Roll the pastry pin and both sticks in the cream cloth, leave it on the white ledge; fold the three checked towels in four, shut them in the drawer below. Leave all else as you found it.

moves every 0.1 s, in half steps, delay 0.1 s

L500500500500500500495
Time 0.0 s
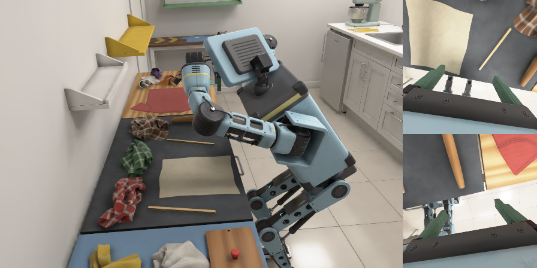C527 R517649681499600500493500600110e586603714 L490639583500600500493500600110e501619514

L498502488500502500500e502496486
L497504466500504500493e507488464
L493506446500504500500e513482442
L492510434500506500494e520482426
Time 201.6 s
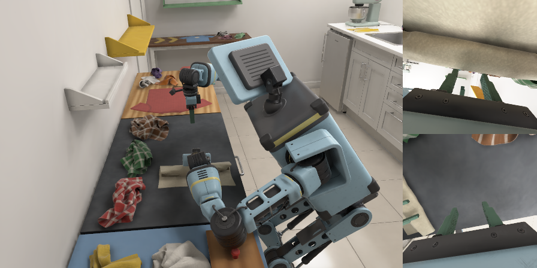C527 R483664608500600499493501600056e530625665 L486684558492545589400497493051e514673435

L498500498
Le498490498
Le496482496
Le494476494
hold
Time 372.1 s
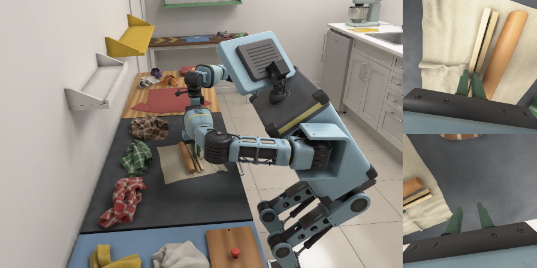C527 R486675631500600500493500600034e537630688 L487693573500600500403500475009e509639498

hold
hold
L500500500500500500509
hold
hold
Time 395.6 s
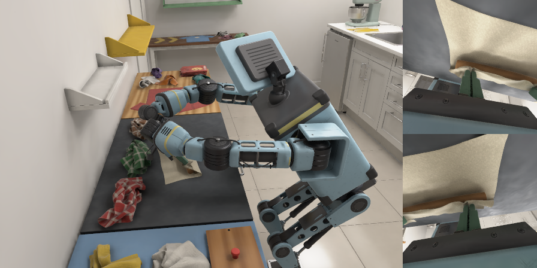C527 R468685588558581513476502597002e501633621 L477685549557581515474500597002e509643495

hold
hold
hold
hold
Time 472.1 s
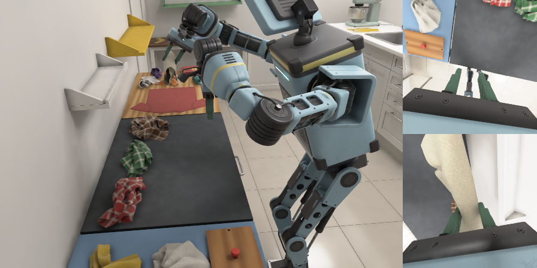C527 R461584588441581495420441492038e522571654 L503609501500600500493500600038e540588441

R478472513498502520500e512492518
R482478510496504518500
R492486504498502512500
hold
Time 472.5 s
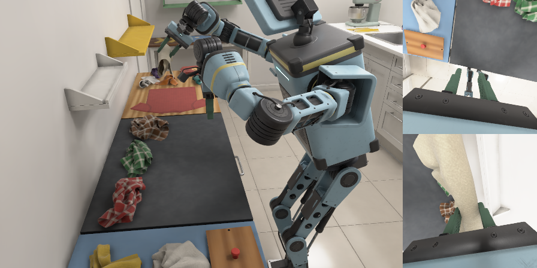C527 R457579590430571495429430495038e523571657 L503609501500600500493500600038e540588441

R500498500
hold
hold
hold
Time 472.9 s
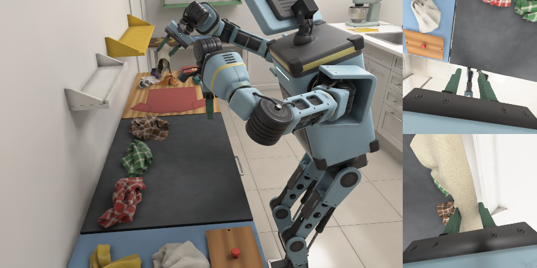C527 R457579590430571495429429495038e524571657 L503609501500600500493500600038e540588441

hold
hold
hold
hold
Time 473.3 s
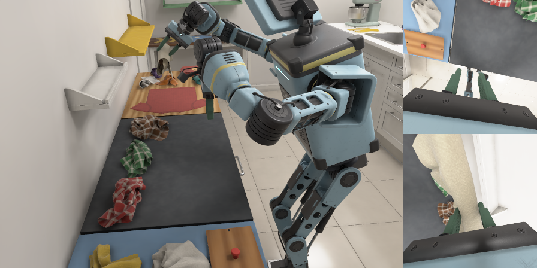C527 R457579590430571495429429495038e524571657 L503609501500600500493500600038e540588441

hold
hold
hold
hold
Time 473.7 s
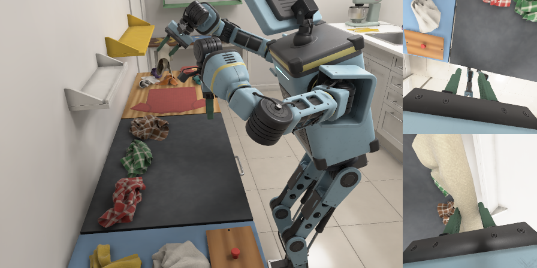C527 R457579590430571495429429495038e524571657 L503609501500600500493500600038e540588441

hold
hold
B501500500
B503500500
B505500500
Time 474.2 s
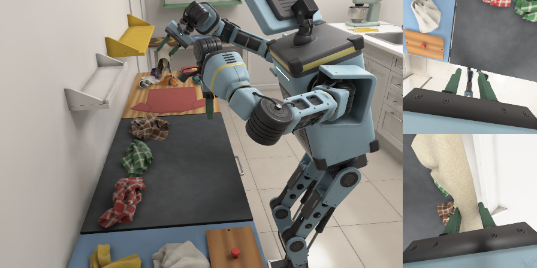C527 R456578590430571495429429495038e523571657 L503609501500600500493500600038e540588441

B506501500
B507501500
B508501500
B509500500
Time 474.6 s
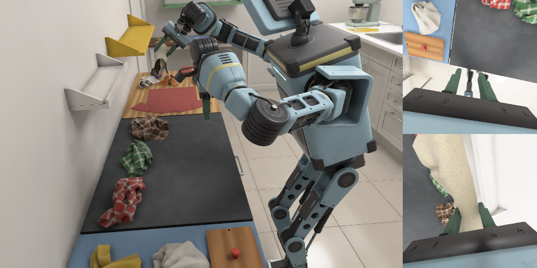C527 R453579590430571495429429495038e520571656 L500609500500600500493500600038e537588440

B509500500
B510501500
B510501500
B510501500
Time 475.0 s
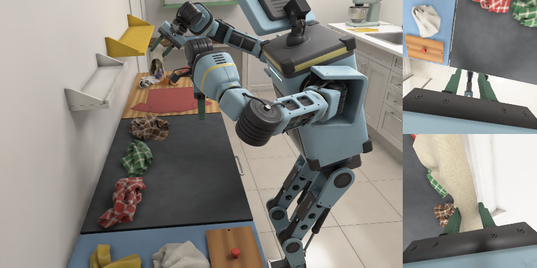C527 R449579589430571495429429495038e516571656 L495609500500600500493500600038e532588440

B509501500
B509501500
B508500500
B506500500
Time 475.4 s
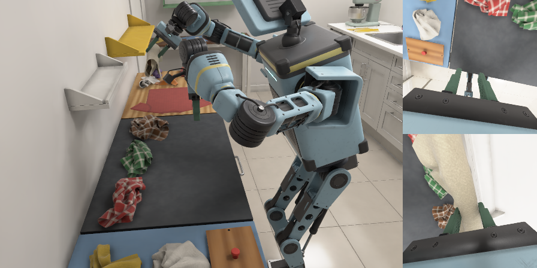C527 R445579589430571495429429495038e512570655 L491609499500600500493500600038e528588439

B505500500
B504500500
B503500501
hold
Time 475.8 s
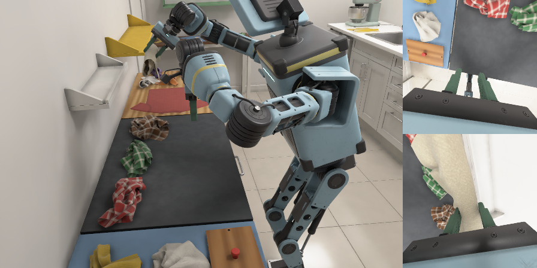C527 R443579588430571495429429495038e510570655 L489609499500600500493500600038e527588439

hold
B502501499
B504501499
B506500500
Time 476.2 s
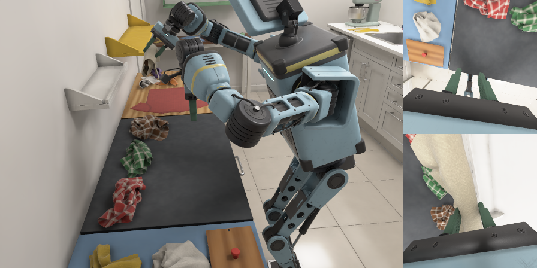C527 R443578588430571495429429495038e509570655 L489609499500600500493500600038e526588439

B507500501
B508501500
B508501500
B509501500
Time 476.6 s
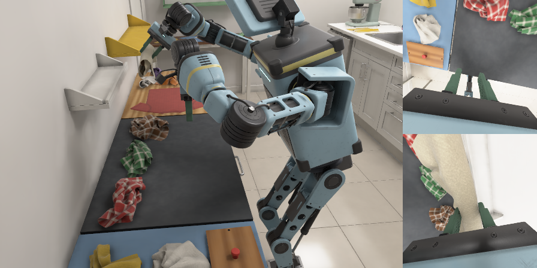C527 R439579588430571495429429495038e506571654 L485609498500600500493500600038e522588438

B510501500
B510500500
L500500500 B510500500
B510501500
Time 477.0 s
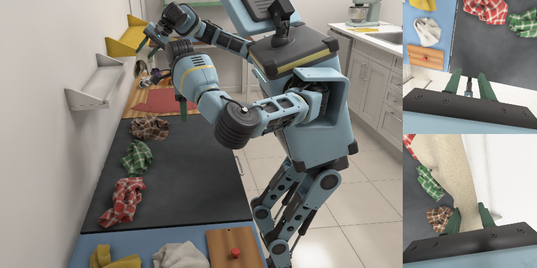C527 R434579587430571495429429495038e501571654 L480609498500600500493500600038e518588438

B509501500
B508501500
B507501500
B506500500
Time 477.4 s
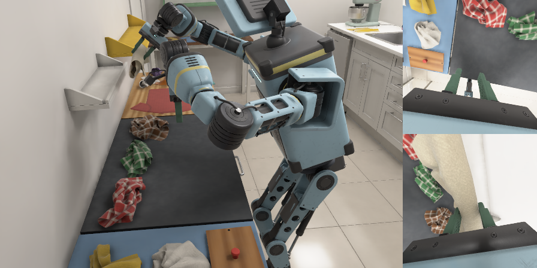C527 R431579586430571495429430495038e497571653 L477609497500600500493500600038e514588437

B505500500
hold
B501500500
B501500500
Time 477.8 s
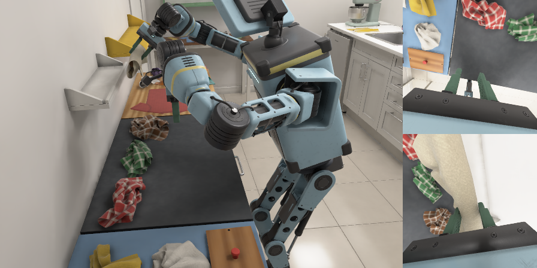C527 R429579586430571495429430494038e496571653 L476609497500600500493500600038e513588437

B502500500
B503500500
B505500500
B506501500
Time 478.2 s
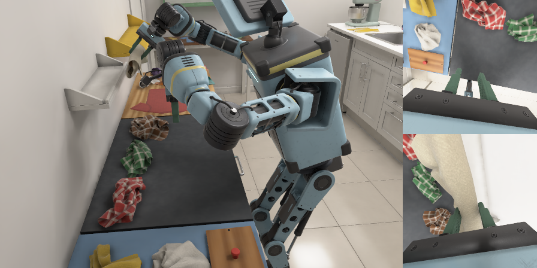C527 R428579586430571495429429495038e495571653 L475609497500600500493500600038e512588437

B507501501
B508501501
B509501500
B510500500
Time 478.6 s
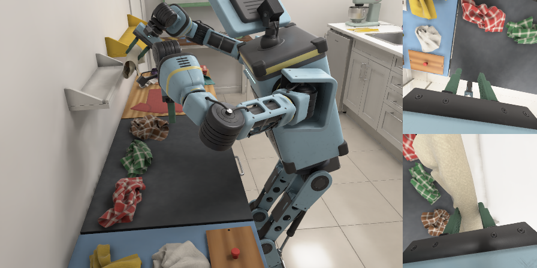C527 R425579585430571495429429494038e491571652 L471609496500600500493500600038e508588436

B510500500
B510501500
B510501500
B509501500
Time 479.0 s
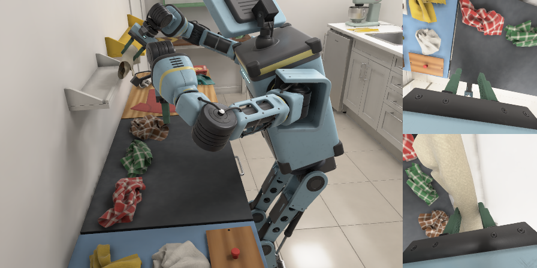C527 R420579585430571495429429494038e487571651 L467609495500600500493500600038e504588435

B508501500
B508500500
B507500500
B505500500
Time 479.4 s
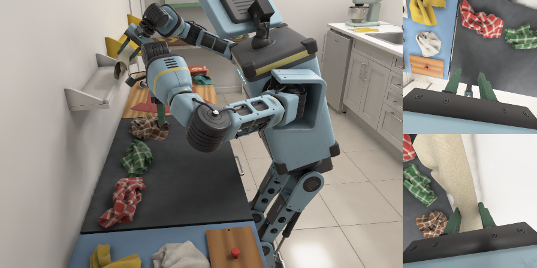C527 R417579584430571495429429494038e483570651 L463609495500600500493500600038e500588435

B504501500
hold
hold
B501500500
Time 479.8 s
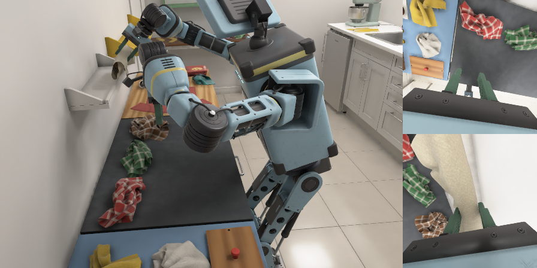C527 R415579584430571495429430494038e482571651 L462609494500600500493500600038e499588435

B503500500
B506500500
B507500500
B508500500
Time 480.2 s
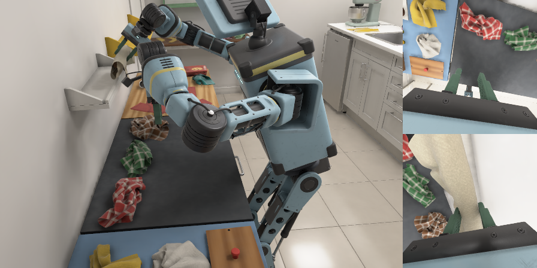C527 R413579584430571495429430494038e480570650 L460609494500600500493500600038e497588435

B509501500
B510501500
B510501500
B509501500
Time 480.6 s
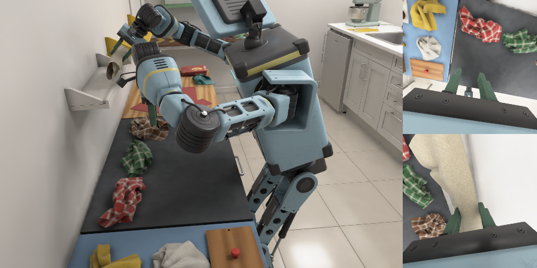C527 R409579583430571495429429494038e476570650 L456609494500600500493500600038e493588434

B507500500
B506500500
B504500500
hold
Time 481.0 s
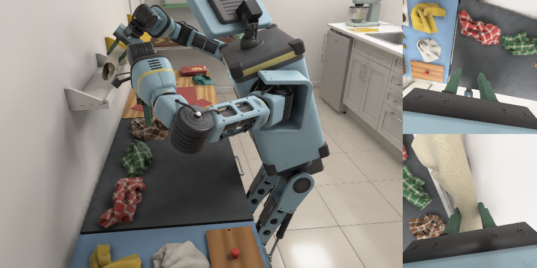C527 R406579583430571495429429494038e473570650 L453609493500600500493500600038e490588434

hold
hold
hold
hold
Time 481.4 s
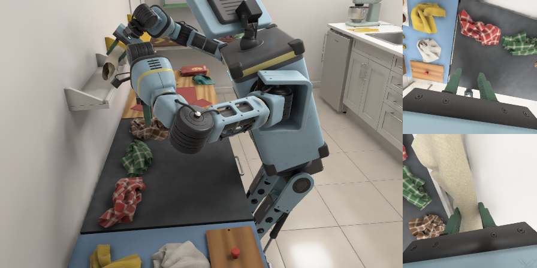C527 R407578583430571495429429494038e473570650 L453609493500600500493500600038e490588434

hold
hold
hold
hold
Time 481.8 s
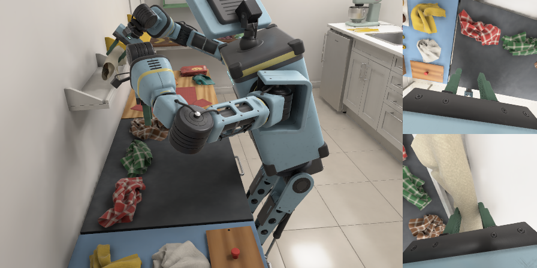C527 R407579583430571495429429494038e473571650 L453609493500600500493500600038e490588434

hold
hold
hold
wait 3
R492500496500500498500
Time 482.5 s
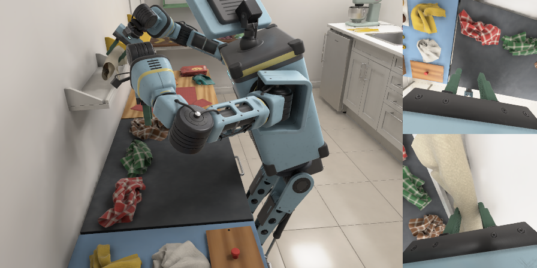C527 R407579583430571495429429494038e473571650 L453609493500600500493500600038e490588434

R480502492500500496500
R472504489500500494500
R468504489
R466504487500500496500
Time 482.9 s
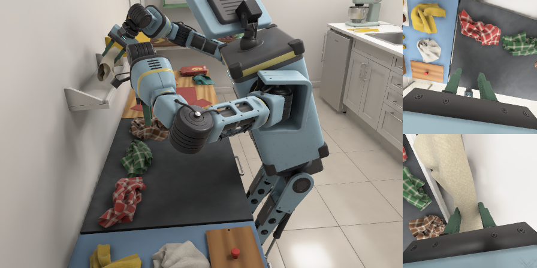C527 R401579581432573495427432494038e471570645 L453609493500600500493500600038e490588434

R466504487500500494500
R468504489500500494500
R472506493500500496500
R476508495500500496500
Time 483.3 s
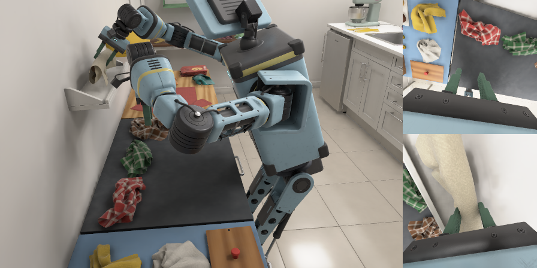C527 R393581578436576495424436494038e469570638 L453609493500600500493500600038e490588434

R480510498500500496500
R482512500500500496500
R484512500500502496500
R486514500502500494500
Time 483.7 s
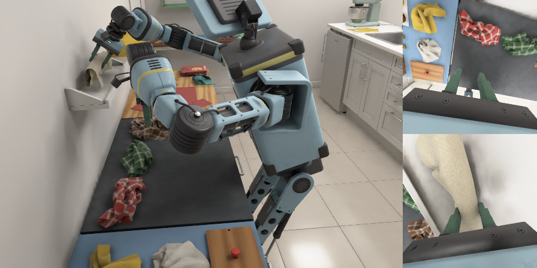C527 R389584578439579496421439495038e467571635 L453609493500600500493500600038e490588434

R490514498502500494500
R496514498500500496500
R500512500500500498500
R504512502500500498500
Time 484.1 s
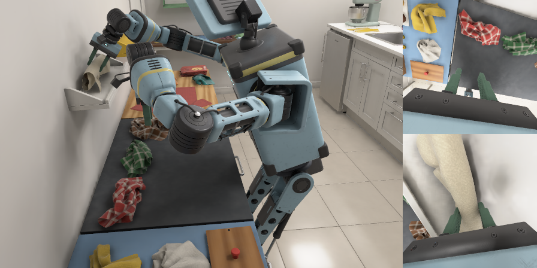C527 R388587578442581496419442494038e466573633 L453609493500600500493500600038e490588434

R506510502500500498500
R508508500500500498500
R510508500500500496500
R512508500
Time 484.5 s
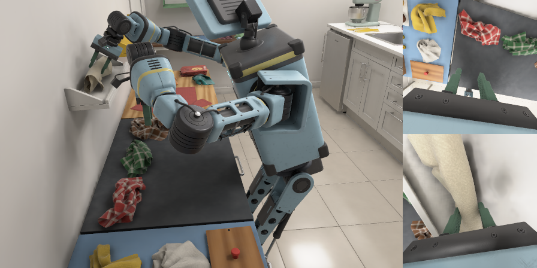C527 R389590578444583496418444494039e466574634 L453609493500600500493500600038e490588434

R514506500500500496500
R512504500
R510504500500500498500
R506502500500500498500
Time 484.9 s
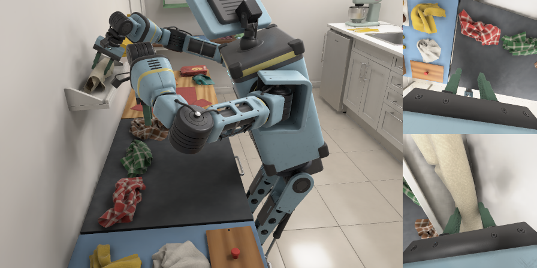C527 R392591578445584496417445494039e466574635 L453609493500600500493500600038e490588434

hold
hold
R504500500
R508502500500500498500
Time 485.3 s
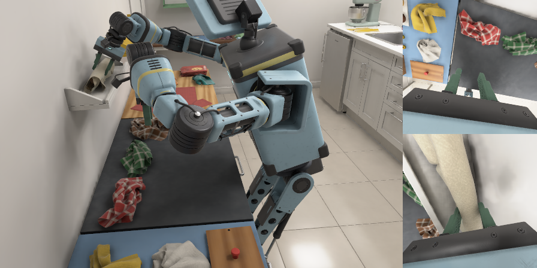C527 R392591578446584496416446494039e466574635 L453609493500600500493500600038e490588434

R510506502500500496500e502494504
R510506502500500494500
R510504500500500494500
R510504500500500496500
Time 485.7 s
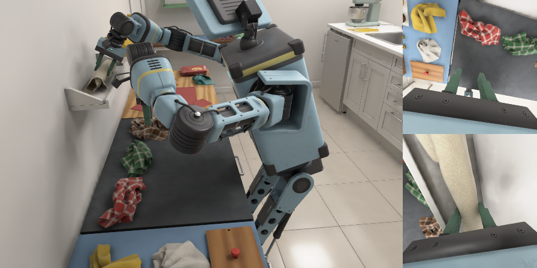C527 R394592578449586496414449494039e467574636 L453609493500600500493500600038e490588434

R510506500500500496500
R508506500500502494500
R506506500500502494500
R506506500500500494500
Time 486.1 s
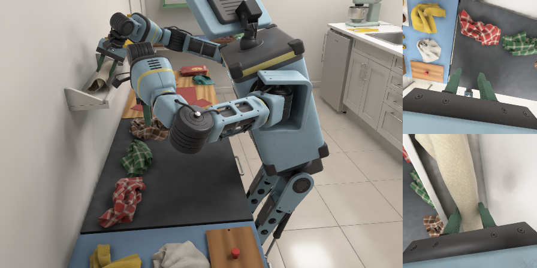C527 R396594578453588497412452494039e467574635 L453609493500600500493500600038e490588434

R508506500500500494500
R508506500500500494500
R508506500
R506506500500500498500
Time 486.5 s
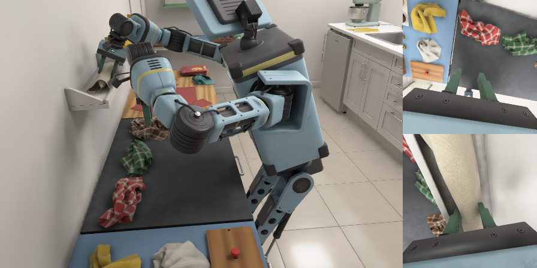C527 R398596578456590497410456494039e466575635 L453609493500600500493500600038e490588434

R504506502500500498500
R502504502
R502504500500500498500
R504504500
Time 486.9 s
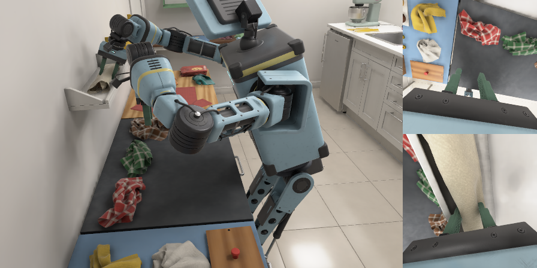C527 R398597579457590497410457494039e466575636 L453609493500600500493500600038e490588434

R504506500
R502504500
R500498500
hold
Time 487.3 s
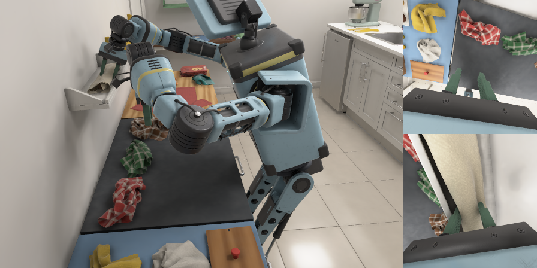C527 R399597579457590497410457494039e466576636 L453609493500600500493500600038e490588434

hold
hold
hold
hold
R500498500500500500510
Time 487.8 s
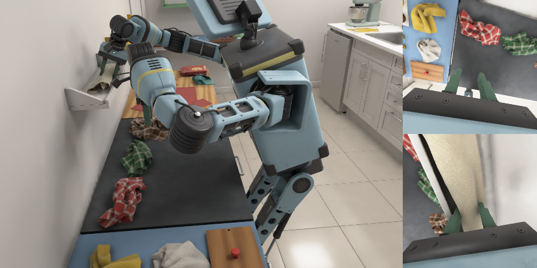C527 R399597579458591497410458494039e466575636 L453609493500600500493500600038e490588434

R500498500500500500512
R500498500
R500498500
hold
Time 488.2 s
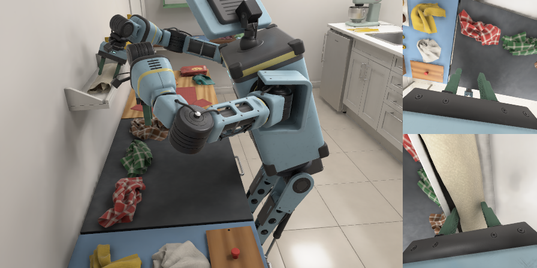C527 R399597579458591497410458494051e466575636 L453609493500600500493500600038e490588434

hold
hold
R502494500
R504490500
R508484500
